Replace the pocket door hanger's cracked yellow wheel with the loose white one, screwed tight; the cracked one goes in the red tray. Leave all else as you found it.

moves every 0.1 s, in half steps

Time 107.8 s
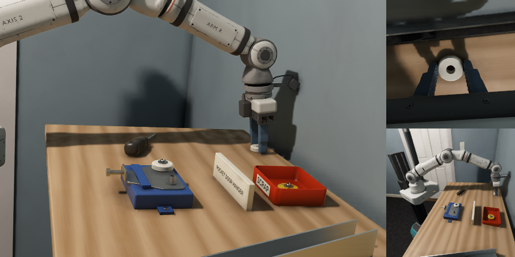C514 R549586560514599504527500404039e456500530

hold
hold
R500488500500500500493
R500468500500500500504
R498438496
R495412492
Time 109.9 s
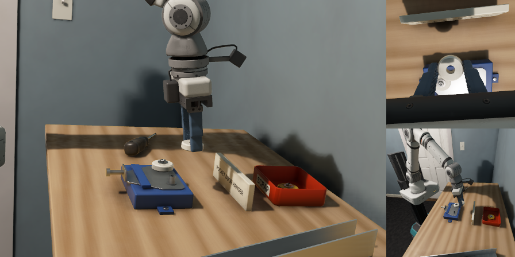C514 R505565478514599505527501404039e422456492

R450516402
R465530433
R483540467
R495536492
R500520500
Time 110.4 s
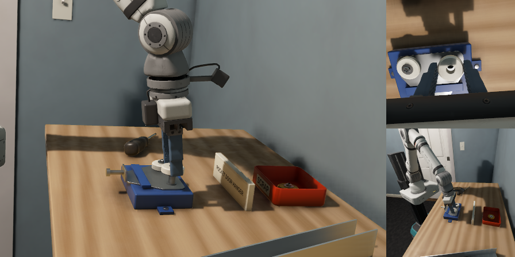C514 R499573466514599504527500404039e421456486

hold
hold
R500500502
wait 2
R500504500
R500510500
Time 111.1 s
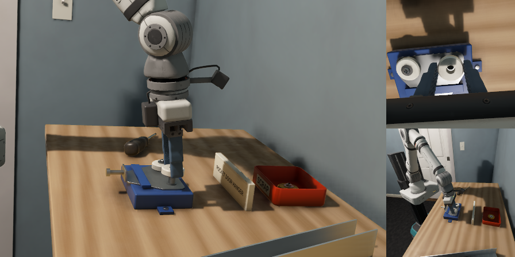C514 R499573467514599504527500404039e421457486

R498514500500500498500
R498514500
R500514500
R502512500
R502508500
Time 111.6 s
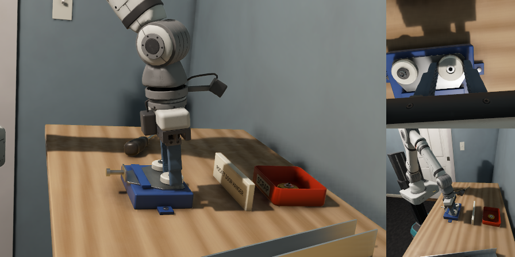C514 R499577467515599504527500404039e423458485

hold
hold
R500502500500498500511
hold
hold
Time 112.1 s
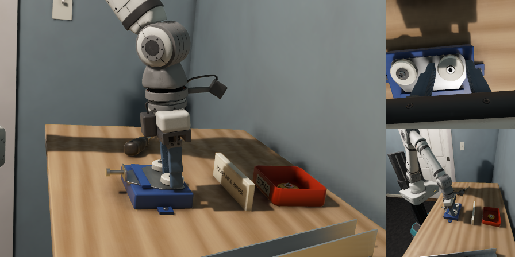C514 R499577467515599504528500404046e423458485

hold
R498484500500502502500
R498460500498502504500
R515442507498500504500
R544440520499500506500
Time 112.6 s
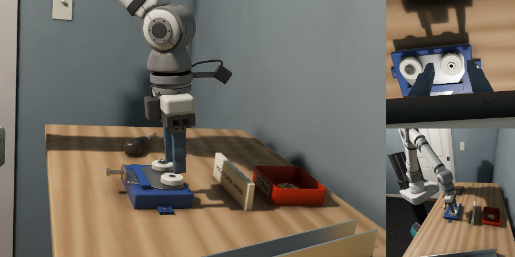C514 R501569467513599504528500404050e421456486

R579454533499502508500
R605478542497504508500
R617496547497504508500
R621500551499502508500
R621500551499502506500
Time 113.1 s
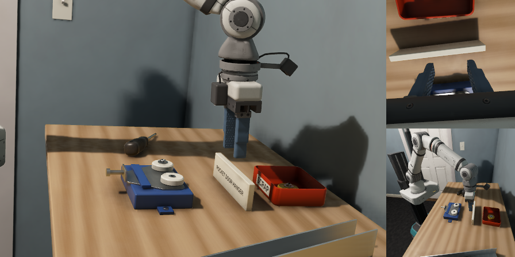C514 R528565478505600502525500403050e438469490

R621500551499504506500
R615504545498504504500
R604514540498502504500
R579526531
R544544518500502502500
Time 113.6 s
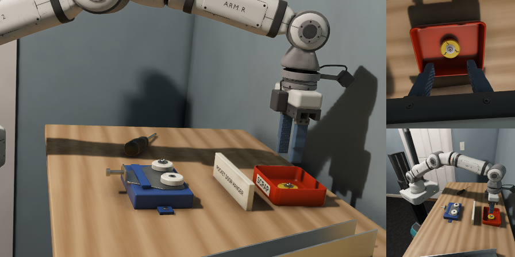C514 R553569488500600500523500403050e459498495

R517548506
R502530500
hold
hold
hold
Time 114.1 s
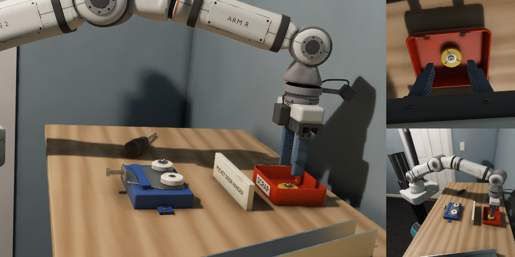C514 R554574489500600500522500403050e462503495

R500516500500500498474
R502532500
R502538500
R500532498
R500518498
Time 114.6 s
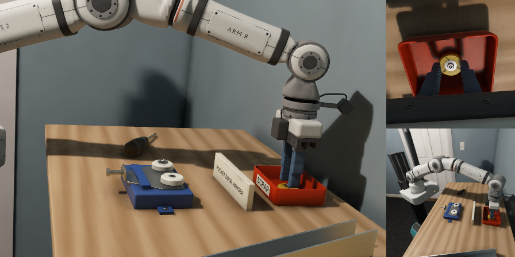C514 R554582488500600500522500403025e463505495

hold
hold
hold
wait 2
R500500500500500500484
hold
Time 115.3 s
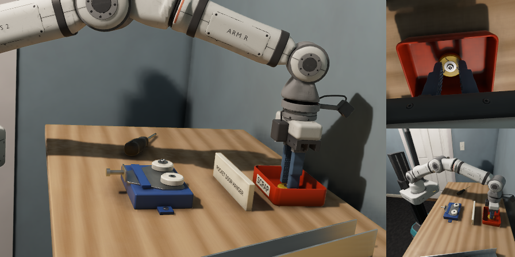C514 R554582488501600500522500403020e463505495

hold
hold
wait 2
R498490500500498500497
R498472500500494500500
R496446500500486500500
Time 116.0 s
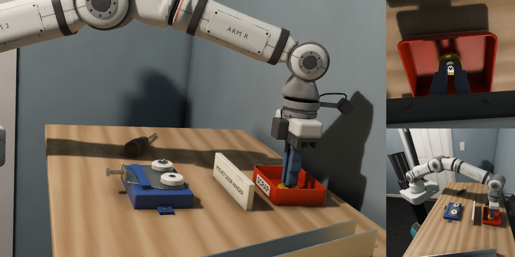C514 R554581488500600500523500403010e462504495

R492422497500478500500
R469424487500458500500
R435446474500434500500
R406470463500414500500
R391486456498404500500
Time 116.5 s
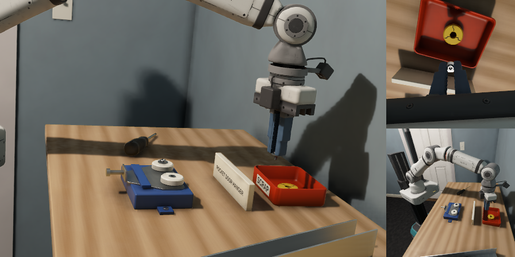C514 R543565484501600500563500423010e452485493

R387498455498398500500
R385502455498396500500
R385500453500396502500
R383500453500398502500
R389504456500402502500
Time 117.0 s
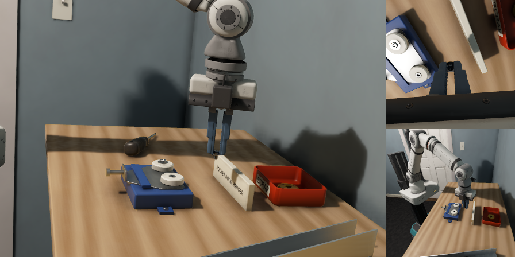C514 R514565472501600500600499501010e432464489

R404508461498410500500
R429516471498426500500
R460528484498452500500
R487532495500474502500
R500522500
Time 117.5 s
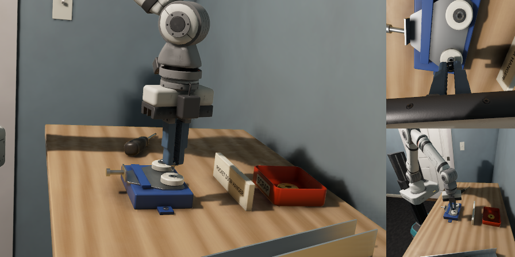C514 R499570466501600500585500552010e424458487

hold
hold
hold
hold
hold
R500500502
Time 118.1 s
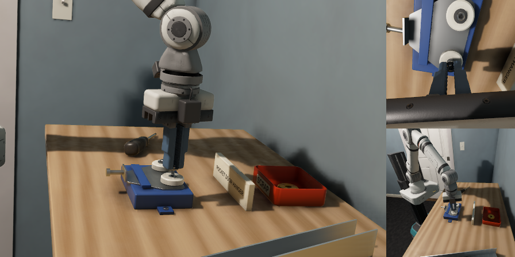C514 R499571466500600500585500553010e425459487

R500502502
R500506502
R500506500
R500506500
R500506500
